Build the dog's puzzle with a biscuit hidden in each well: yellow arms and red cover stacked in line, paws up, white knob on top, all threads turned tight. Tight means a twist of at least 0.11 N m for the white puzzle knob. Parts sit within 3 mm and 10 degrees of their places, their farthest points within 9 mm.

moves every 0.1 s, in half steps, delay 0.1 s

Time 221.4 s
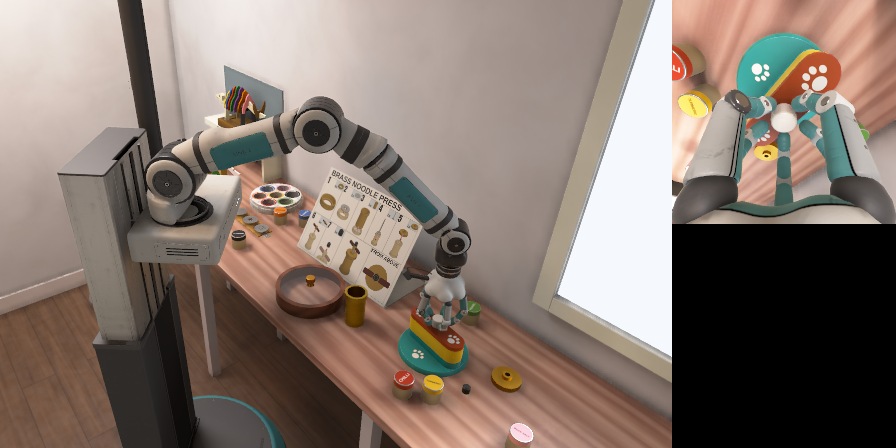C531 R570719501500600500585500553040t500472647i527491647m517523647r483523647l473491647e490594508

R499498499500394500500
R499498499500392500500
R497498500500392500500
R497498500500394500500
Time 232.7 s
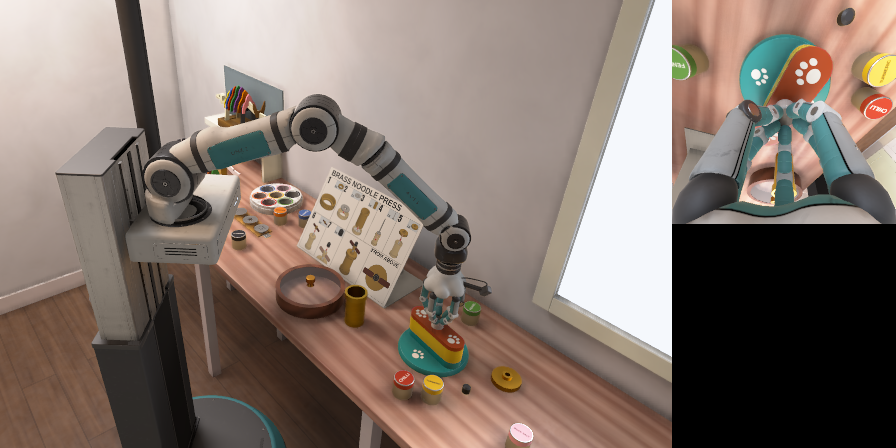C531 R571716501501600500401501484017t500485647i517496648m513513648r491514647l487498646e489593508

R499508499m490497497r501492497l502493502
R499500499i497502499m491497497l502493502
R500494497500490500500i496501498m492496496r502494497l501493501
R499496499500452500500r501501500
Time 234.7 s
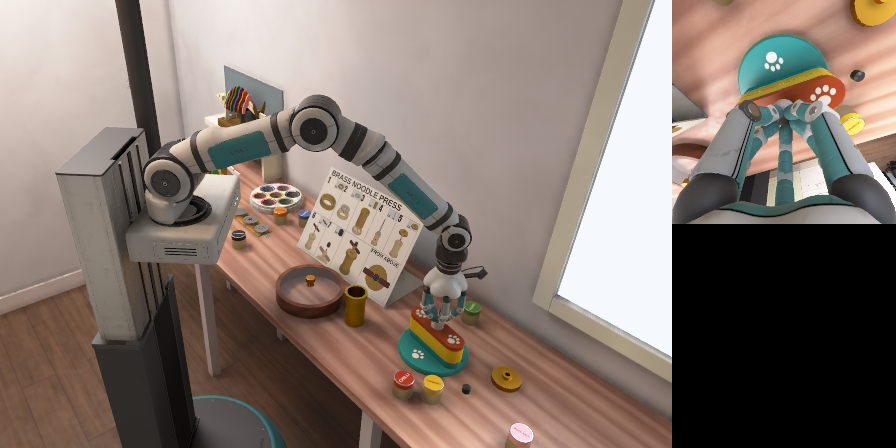C531 R570716501500600500422500437014t500485647i514495646m512509646r494514646l484499646e489593508

R497526500500596500500r496498501l502495501
R499526501500558500500i500501500m497504501
Ri500502500m496505501
Rl503493501
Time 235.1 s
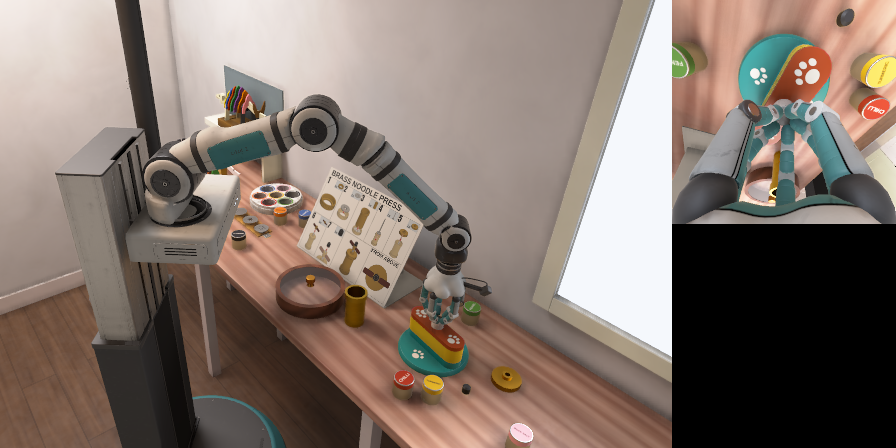C531 R570716501500600500401500486015t500485647i515495647m511510646r495515646l485499646e489593508

Rm495504501r494496501l503492501
Rt500498500i501501499m498506501r492498501l500492501
R497522500t500494500i505499499m501508501r489501501l495491501
R499516499t500491500i510498499m504511501r487506501l490491501
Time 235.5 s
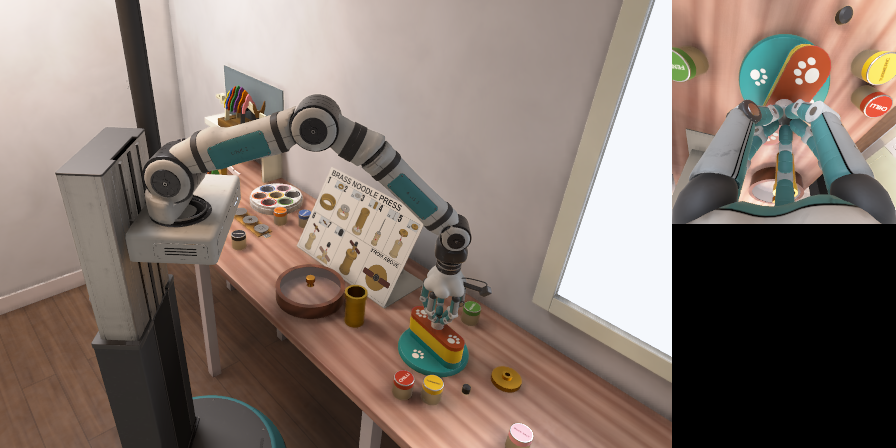C531 R571716501500600500401500486016t500484647i516495647m509514646r492513646l486494646e489593508

R499506499t500489500i512496499m508511500r484510501l485491500
R497494500t500489500i512496500m509507500r481515503l487499500
R496480501t500489500i511496501m509506500r490514501l488502500
R494466500499502496500t500492500i508497501m506505500r500508500
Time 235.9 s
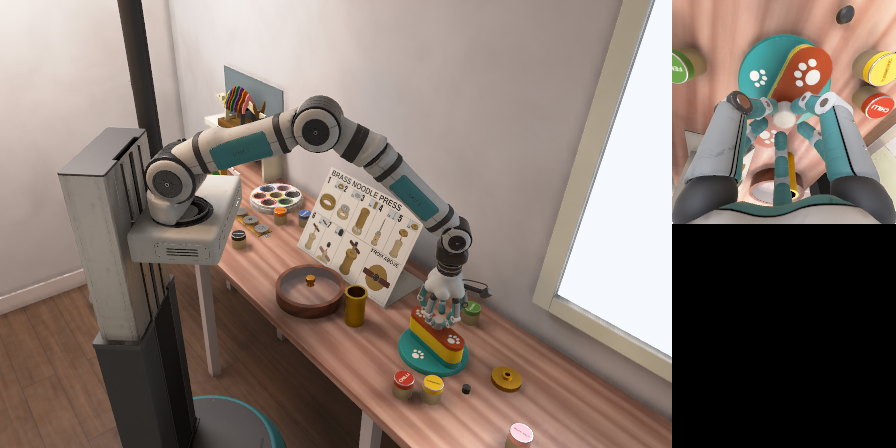C531 R571717501500600500401500486046t500471647i528492646m516525647r476524647l472487647e489592509

R496460498498500489500t500495500r504503500
R494454497498500480500
R493442498497500470500
R492432500496500463500
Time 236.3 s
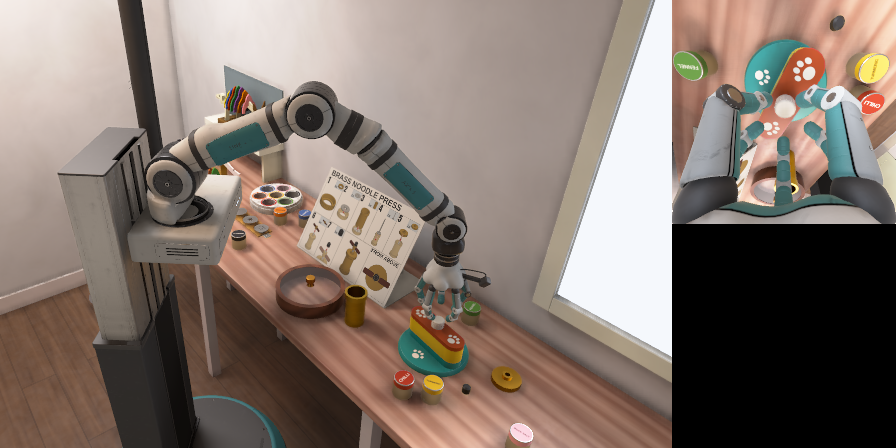C531 R571709501508600499401508486056t500464647i534489647m521529647r478529647l467489647e485584509

R487428501498500462500
R482432500498498462500
R475446499496498463500
R469464501496500463500
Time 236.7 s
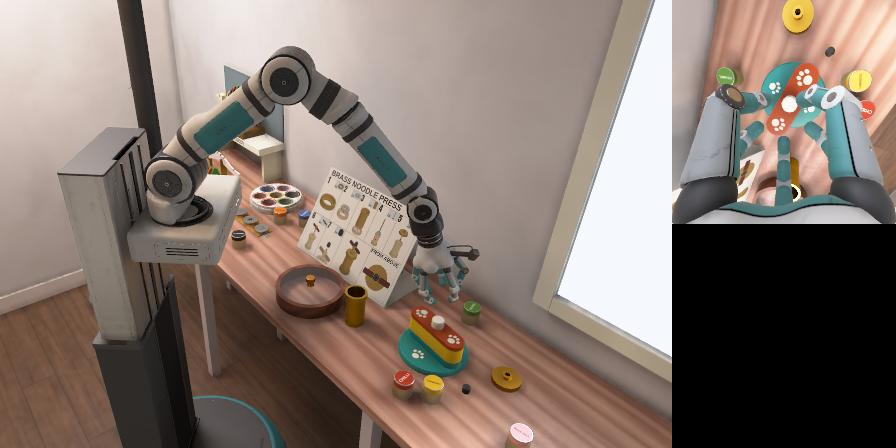C531 R569695501535594497407534485056t500464647i534489647m521529647r479529647l466489647e472567510

R467484503497500470500
R473496503498500477500
R486500499499500487500
hold
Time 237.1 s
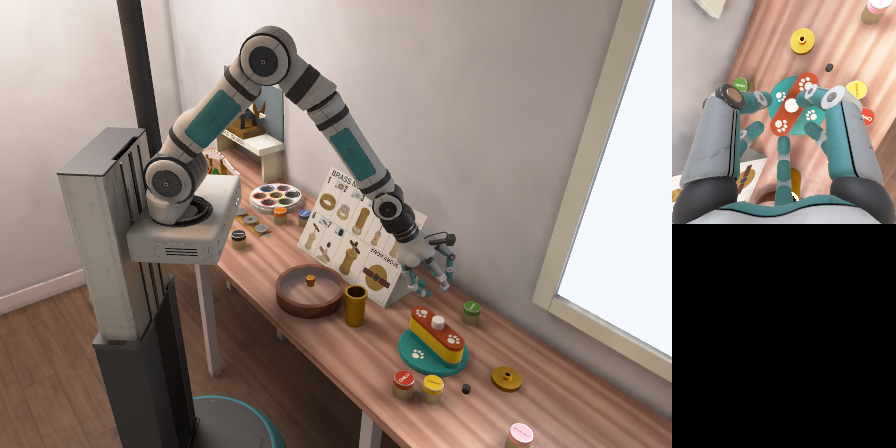C531 R563690502556583495418554484056t500464647i534489647m521529647r479529647l466489647e464559511

hold
hold
hold
hold
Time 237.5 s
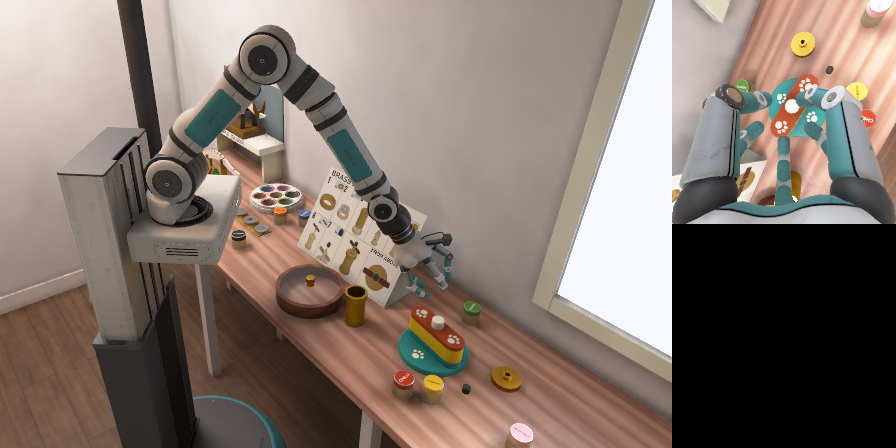C531 R563690502556582495418555484056t500464647i534489647m521529647r479529647l466489647e464559511

hold
hold
hold
hold
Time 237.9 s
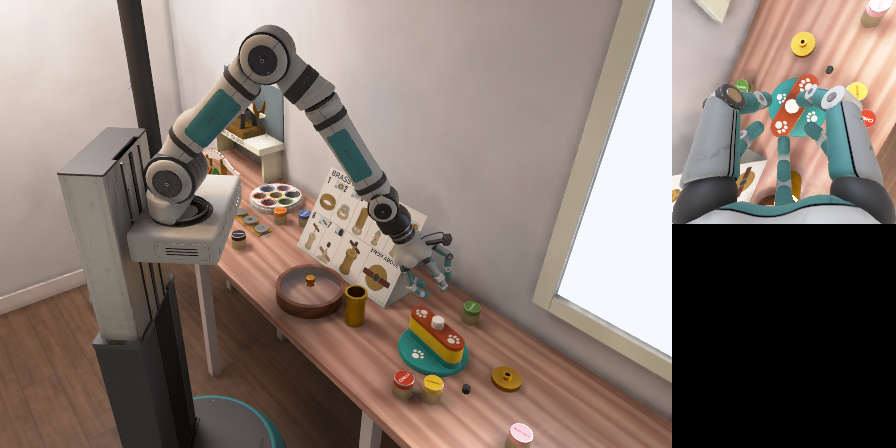C531 R563690502556583495418555484056t500464647i534489647m521529647r479529647l466489647e464559511

done
